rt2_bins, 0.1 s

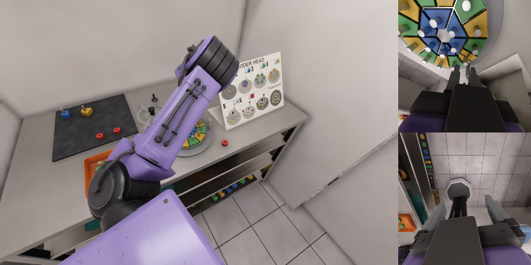R 388 -170 384, 0 0 -100, 0 -100 0, 94. L 460 525 102, 11 -24 -97, 90 44 -1, 24. Base. Head 52 48. Camera 99 63 629, 41 53 -74, 79 -62 0

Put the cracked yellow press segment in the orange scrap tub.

0 128 128 128 128 128 128 0 128 128 128 128 128 128 191 128 128 128 128 128
